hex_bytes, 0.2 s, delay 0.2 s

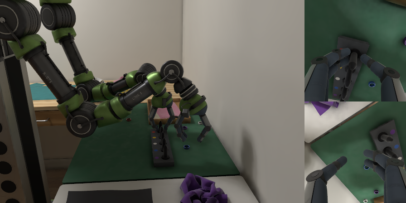R 127 407 793, 0 100 0, -94 0 35, 35, tips 0 -26 145, 12 26 146, -12 26 146. L 28 466 1009, -4 100 -8, 98 6 19, 22, tips 0 20 145, 12 -19 147, -12 -21 146. Base. Camera 509, -1 33 94, 100 2 0

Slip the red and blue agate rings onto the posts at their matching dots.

800800800800800800B5E8008008008008117FE8008008007FD7FE7F8800800800B83800800800800800800800800800800800800
